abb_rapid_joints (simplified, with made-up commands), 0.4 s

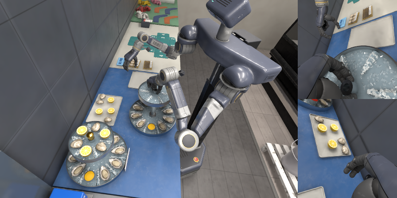R joints 97 52 -68 110 71 -85 -21, 393 -389 186, 0 0 -100, 94 34 0, 59, tips 15 10 124, 24 83 125, 6 83 125, -10 40 66, -21 39 60. L joints 20 63 -61 116 73 -89 1, 330 -41 255, 0 0 -100, -13 99 0, 20, tips 15 -28 124, 24 -62 125, 7 -64 125, -10 -43 56, -22 -42 51. Torso joints 609. Base. Camera 632 580 910, -27 -63 -73, -94 32 6
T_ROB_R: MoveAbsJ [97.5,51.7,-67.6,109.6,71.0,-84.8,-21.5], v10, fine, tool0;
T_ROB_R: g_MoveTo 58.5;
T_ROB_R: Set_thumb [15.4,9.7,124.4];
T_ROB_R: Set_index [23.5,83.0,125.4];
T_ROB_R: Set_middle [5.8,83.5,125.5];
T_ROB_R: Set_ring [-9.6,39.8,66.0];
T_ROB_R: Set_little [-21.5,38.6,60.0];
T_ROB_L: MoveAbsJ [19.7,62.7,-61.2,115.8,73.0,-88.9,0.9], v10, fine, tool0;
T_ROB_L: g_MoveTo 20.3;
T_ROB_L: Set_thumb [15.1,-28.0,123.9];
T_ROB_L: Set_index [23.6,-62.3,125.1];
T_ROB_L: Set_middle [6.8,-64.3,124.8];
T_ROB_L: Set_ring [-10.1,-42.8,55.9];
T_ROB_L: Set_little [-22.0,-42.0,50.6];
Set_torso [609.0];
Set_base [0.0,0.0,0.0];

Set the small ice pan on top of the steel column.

T_ROB_R: Set_index [23.5,82.9,125.4];
T_ROB_R: Set_middle [5.8,83.7,125.5];
T_ROB_R: Set_ring [-9.7,39.8,65.9];
T_ROB_R: Set_little [-21.3,38.6,60.0];
T_ROB_L: MoveAbsJ [20.3,60.7,-63.6,116.3,70.0,-87.9,0.5], v40, fine, tool0;
T_ROB_L: g_MoveTo 5.3;
T_ROB_L: Set_thumb [19.5,-55.1,113.8];
T_ROB_L: Set_index [21.1,-47.3,119.2];
T_ROB_L: Set_middle [5.6,-51.3,118.8];
T_ROB_L: Set_ring [-10.2,-43.0,55.8];
T_ROB_L: Set_little [-21.4,-41.1,51.4];
